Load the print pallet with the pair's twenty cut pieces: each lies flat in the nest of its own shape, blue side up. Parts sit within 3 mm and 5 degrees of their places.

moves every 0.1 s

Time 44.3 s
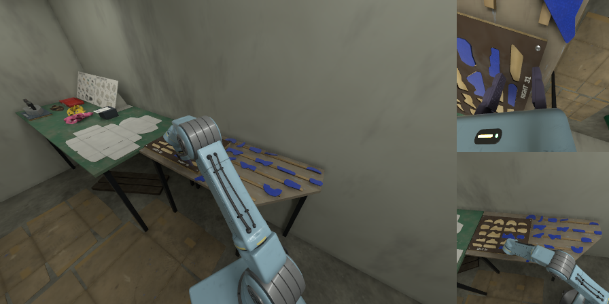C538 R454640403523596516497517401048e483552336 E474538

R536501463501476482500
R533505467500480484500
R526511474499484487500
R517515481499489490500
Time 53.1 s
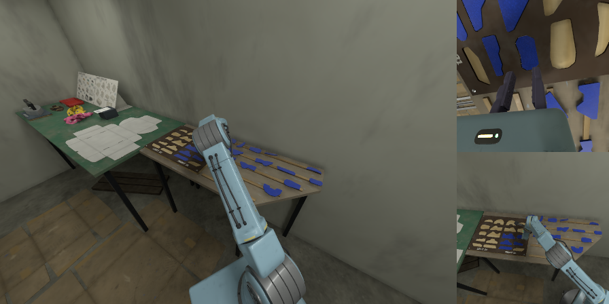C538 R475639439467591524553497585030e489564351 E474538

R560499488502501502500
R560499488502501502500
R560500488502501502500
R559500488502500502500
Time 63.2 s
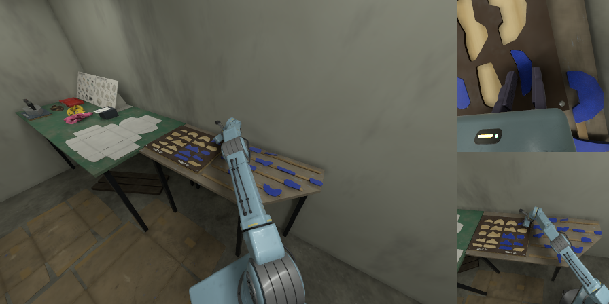C538 R483646473450577540558496581027e509593373 E474538

R502488500500500500526
R510484498500500499500
R521484495499500496500
R535488491498501494500
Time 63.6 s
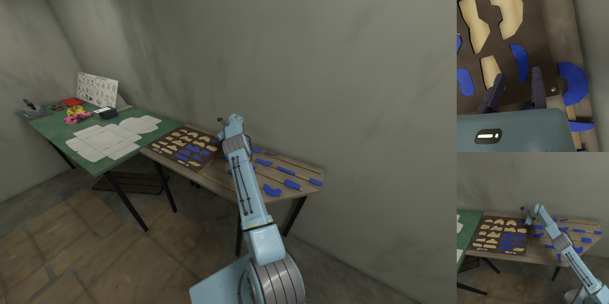C538 R489639472453579539558494581052e510588372 E474538

R546494489497501492500e508482495
R554497487496501491500e510485496
R557498486495501490500
R559499485495502489500
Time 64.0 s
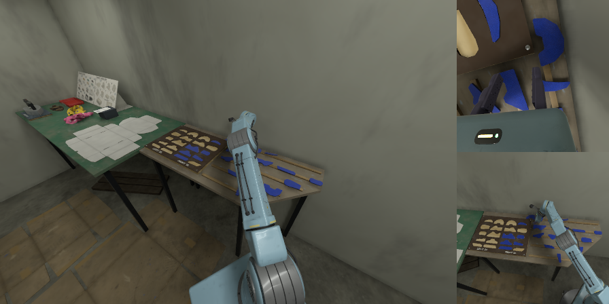C538 R510638467463586536558492581053e515581370 E474538

R559500485496502489500
R560500485496501489500
R559500486496501490500
R553504487496501491500
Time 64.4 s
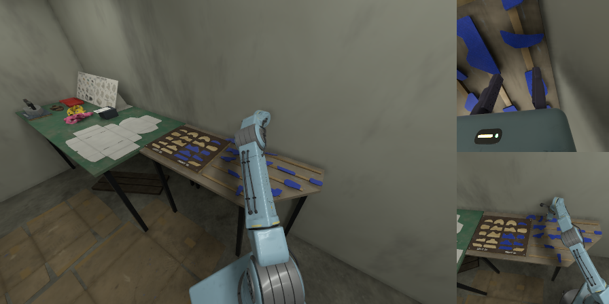C538 R538638460479593531558487580053e522576369 E474538

R545507489497501492500
R534512491497501493500
R523514494498501495500
R511510497
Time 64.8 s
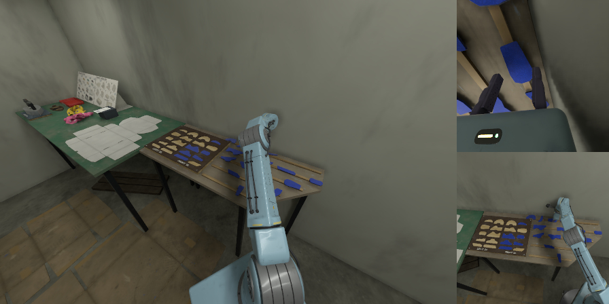C538 R551643457488595528558484580053e526577369 E474538

hold
hold
hold
R500507500
R500513500
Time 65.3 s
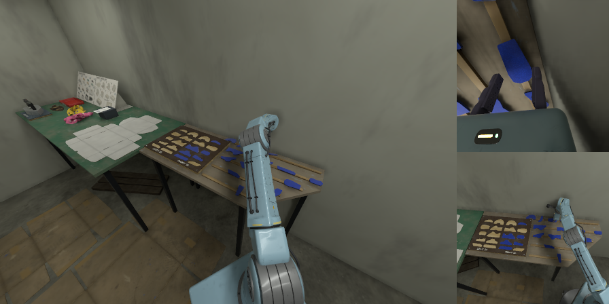C538 R552644457488595528558484580053e526578370 E474538

R500514500
R500509500500501500500
R500506499
R500505499
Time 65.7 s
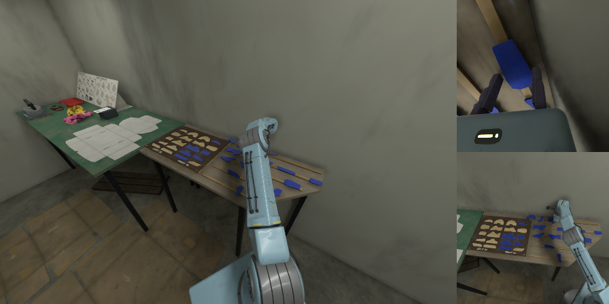C538 R552649457488595528559484579053e526580370 E474538

R500502500
hold
R500500500
R500500500500500500490
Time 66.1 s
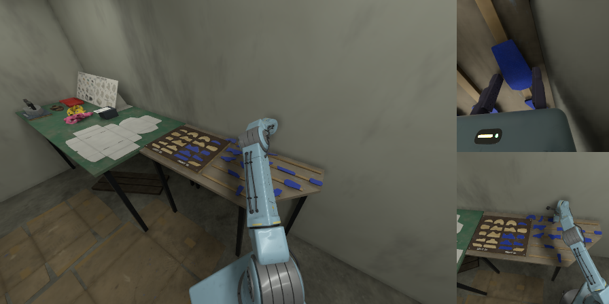C538 R552650457488595528559484579053e526580371 E474538

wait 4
R500500500500500500497
hold
hold
R500494500
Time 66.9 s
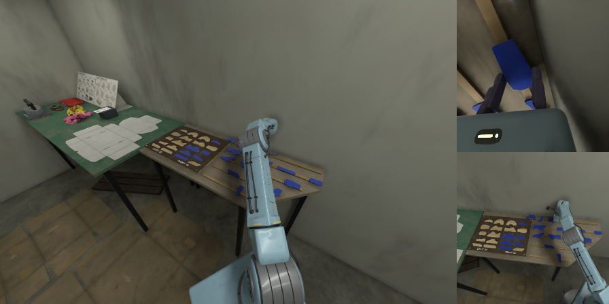C538 R552649457488595528559484579045e526580371 E474538

R498486500
R489478500
R477474501499500501500
R463480501498501501500
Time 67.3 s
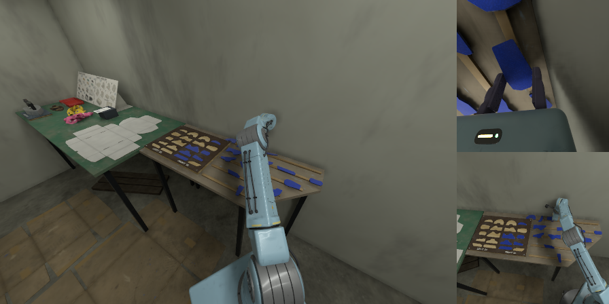C538 R547641457488595527559485579045e523576369 E474538

R453491502498501502500
R443498502497501502500
R440500502497501502500
R438501501497501502500
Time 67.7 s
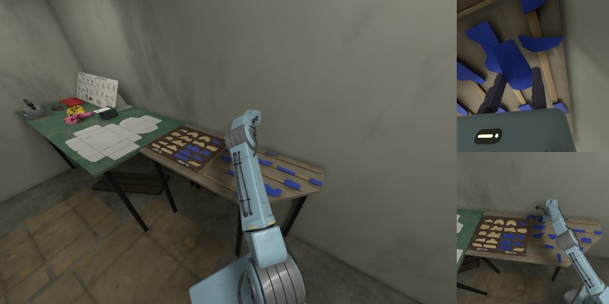C538 R524639457486596524560490579045e512577367 E474538

R438502501497501502500
R438502502497501502500
R439502502498501502500
R444502501498501501500
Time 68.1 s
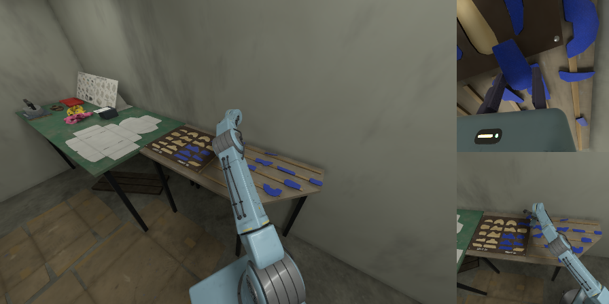C538 R497639458483597520562495578045e500582367 E474538

R452503501498501501500
R466505501498501502500
R477506501
R488503501
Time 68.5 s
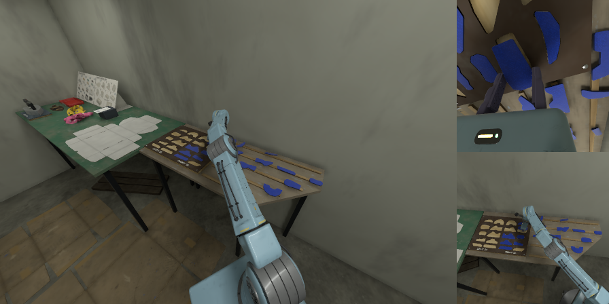C538 R482641458482597518563498577045e496589368 E474538

R495501500
hold
hold
R500505500
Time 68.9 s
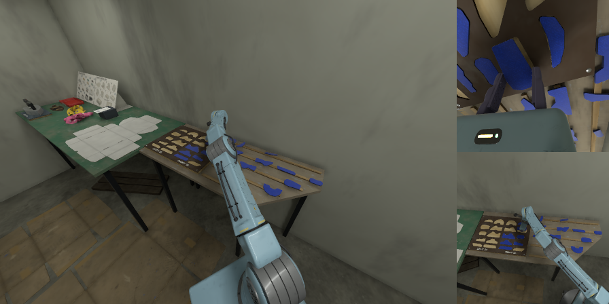C538 R480641458482597518563498577045e496590368 E474538

R501509500
R500510500
R500507500
R500506500
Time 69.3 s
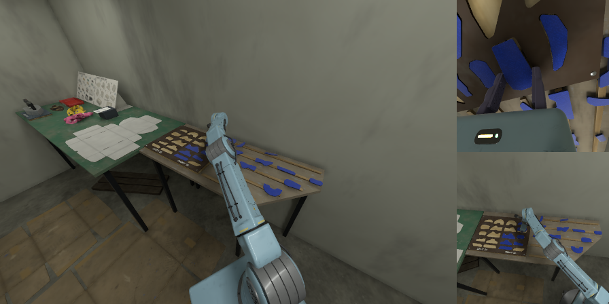C538 R480645458482597518563498577045e495591368 E474538

R500505500
R500504500
hold
hold
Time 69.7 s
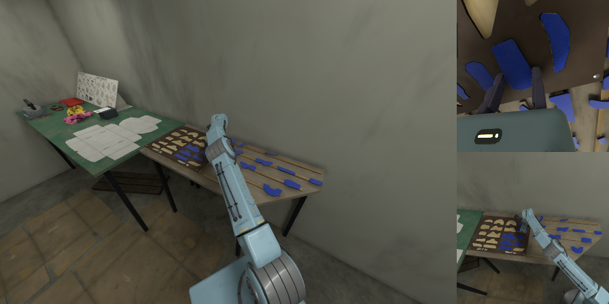C538 R480647458482597518563498578045e495591368 E474538

hold
R500500500500501499505
hold
R500500500500500500500
hold
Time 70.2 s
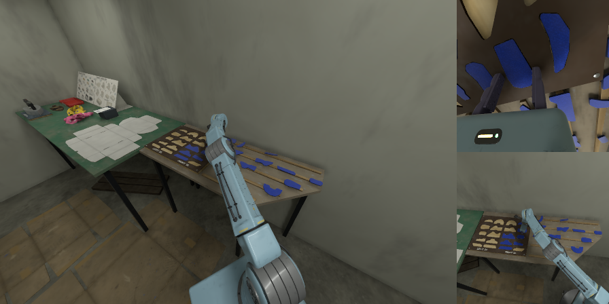C538 R480647458483597518564497577050e494591368 E474538

hold
R501499501
hold
hold
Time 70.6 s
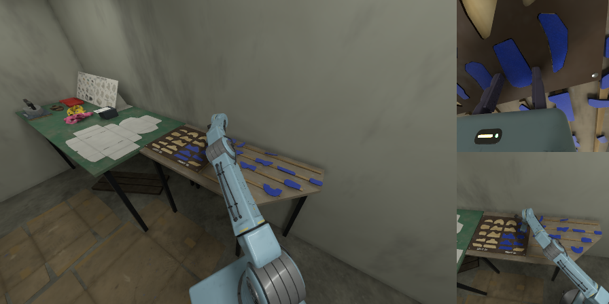C538 R480646458482597518564497577050e495591368 E474538

hold
R500494500
R500488499500499500500
R503485496500493497500
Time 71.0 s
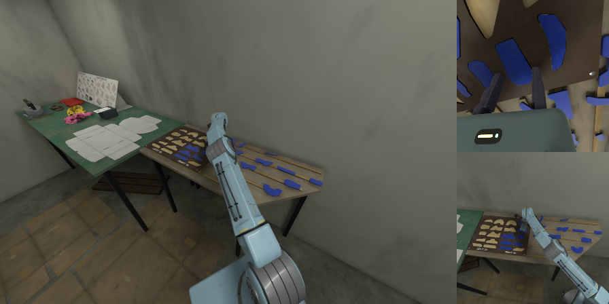C538 R480644458482597518563497577050e495590368 E474538

R507485492499486495500
R511489487498477492500
R515495483497470490500
R516498480496465489500
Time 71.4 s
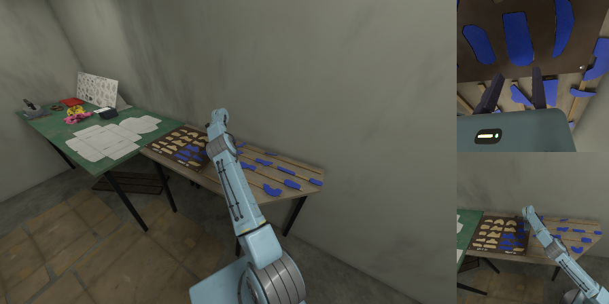C538 R485639453489599511535494593050e496585366 E474538

R518500478494463489500
R519501478493462490500e497490495
R519501477491461491500
R518500477490461492500
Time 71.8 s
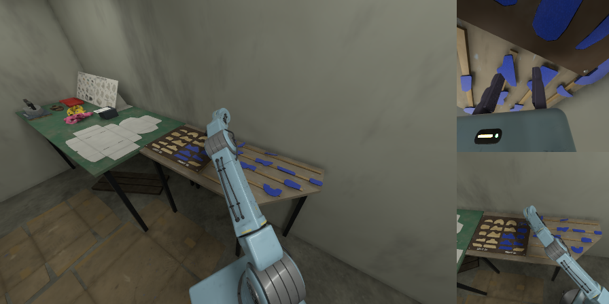C538 R493640444501600498479502598050e495580364 E474538

R518501477489460493500
R519501478488461495500
R519500477486461496500
R519499478485462497500
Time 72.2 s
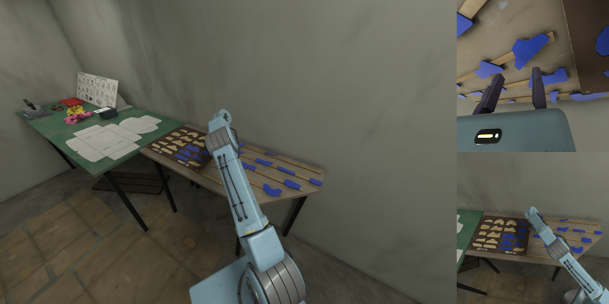C538 R501640434514598486429520567050e496575361 E474538

R519500478484462498500
R519500477482463500500
R518499477481464501500
R518499478480464502500
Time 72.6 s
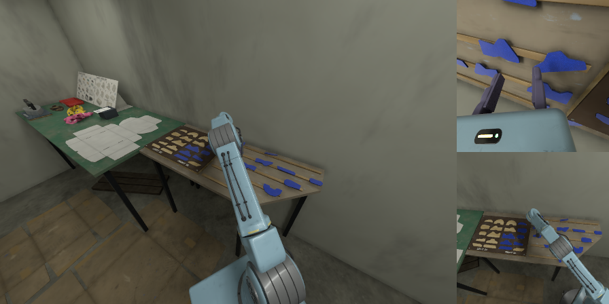C538 R509640424527592473406531513050e499571360 E474538

R519499478480465504500
R519500478479466505500
R518499478478467506500
R516502481479471506500
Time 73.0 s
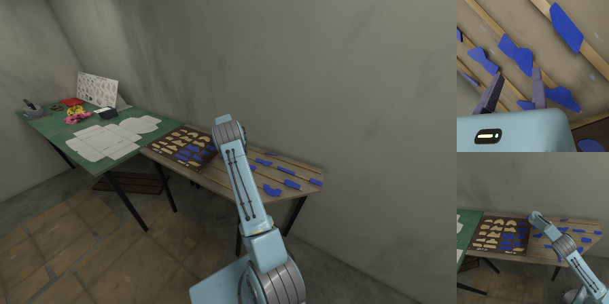C538 R517639415538584462413520456050e502567359 E474538

R514506483481475505500
R510508488485482504500
R507508491490488503500
R504506496495494502500
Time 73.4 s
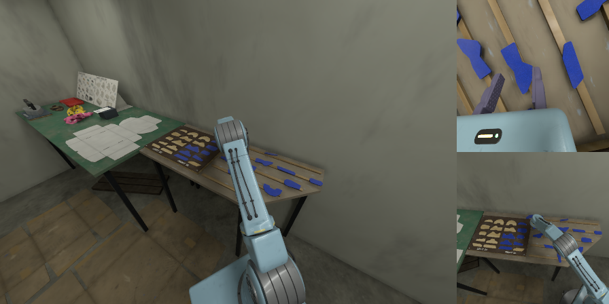C538 R522642409546577455429501430050e504567359 E474538

hold
hold
R500500500
R500501500
R500507500
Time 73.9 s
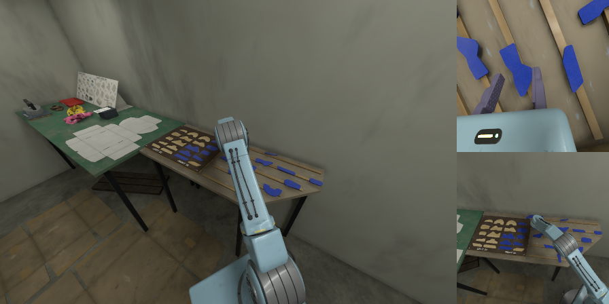C538 R522643409546577455430500429050e504567360 E474538

R501512500
R501513500
R500510500
R500507501
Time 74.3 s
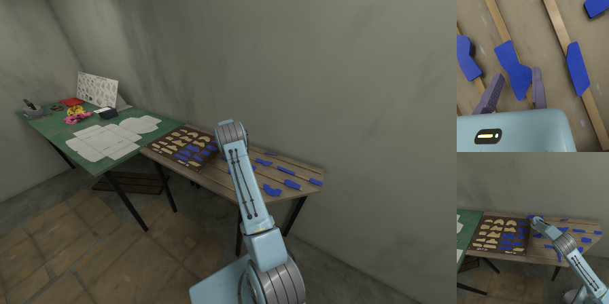C538 R522648409546577455430500429050e504569361 E474538

R500504501
R500502500
hold
hold
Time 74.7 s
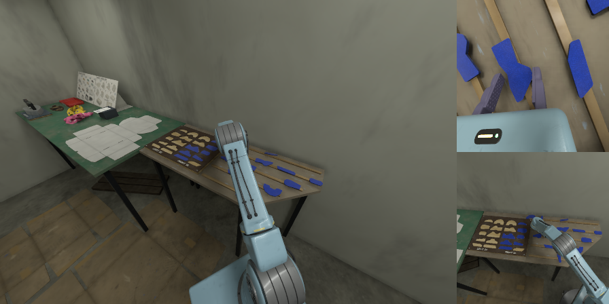C538 R522649409546577455430500429050e504570362 E474538

R500500500500500500490
hold
hold
hold
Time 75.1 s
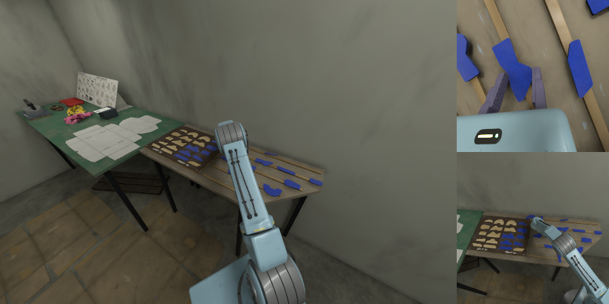C538 R522649409546577455430500429043e504570362 E474538

hold
R500500500500500500497
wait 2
R500494500
R499487501501501500500
R496480505505505499500
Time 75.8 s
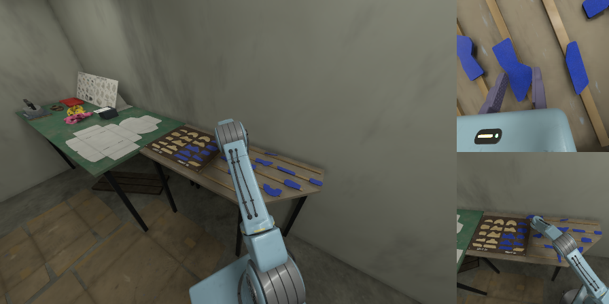C538 R522646409545577455429501430043e504569361 E474538

R491477510510511498500
R485481515516518497500
R480488519520524497500
R476491523522528498500
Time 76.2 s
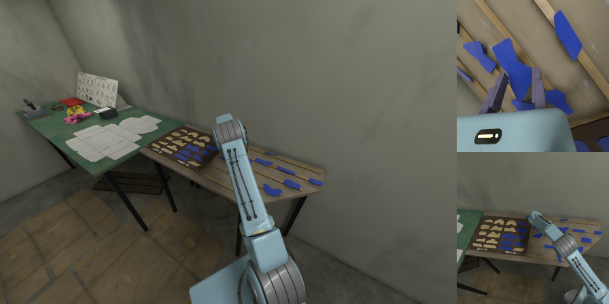C538 R516639415538585463414517451043e503566359 E474538

R475491524523531499500
R474491526523534500500
R474491526522535502500
R474492526520536503500
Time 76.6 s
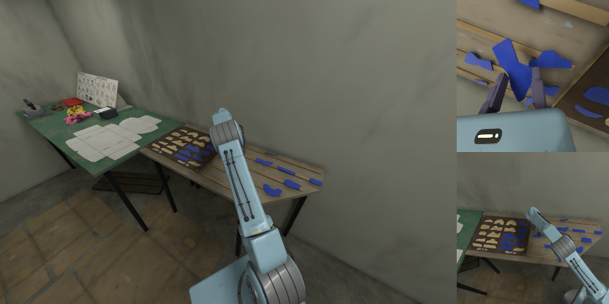C538 R503634427521596481403523512043e500567358 E474538

R474491525518536505500
R474492526517536507500
R475492525515537508500
R474494525513537510500
